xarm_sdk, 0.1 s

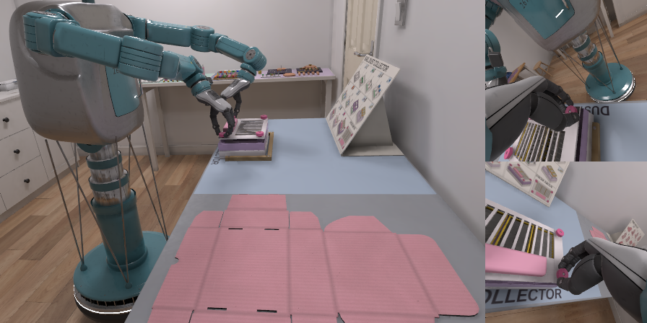R 486 -98 90, 0 1 -100, 85 -53 0, 16, tips 11 32 123, 24 60 124, 8 65 125. L 490 97 90, 0 -1 -100, 79 62 0, 15, tips 22 -32 124, 24 -63 125, 5 -61 124. Base. Camera 682 -1118 418, -12 91 -39, 99 11 -6
right.set_servo_cartesian([486.2, -97.7, 90.1, -180.0, -0.4, 58.3])
right.set_gripper_position(140)
right.move_thumb(11.2, 31.6, 123.2)
right.move_index(24.4, 59.8, 123.9)
right.move_middle(7.6, 65.1, 125.1)
left.set_servo_cartesian([489.8, 97.3, 90.3, -179.8, 0.4, 128.2])
left.set_gripper_position(131)
left.move_thumb(21.7, -32.3, 123.6)
left.move_index(24.0, -63.1, 124.7)
left.move_middle(4.9, -60.9, 123.7)
base.move(0.0, 0.0, 0.0)

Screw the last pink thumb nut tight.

right.set_servo_cartesian([485.8, -100.6, 90.1, -179.9, 0.1, 44.3])
right.set_gripper_position(8)
right.move_thumb(19.3, 54.0, 115.3)
right.move_index(21.7, 52.3, 120.9)
right.move_middle(6.0, 51.5, 119.8)
left.set_servo_cartesian([488.4, 97.5, 89.3, -179.8, 0.4, 114.2])
left.set_gripper_position(1)
left.move_thumb(13.7, -54.3, 115.6)
left.move_index(22.0, -52.5, 121.2)
left.move_middle(5.3, -52.5, 120.0)
base.move(0.1, -0.1, 0.0)
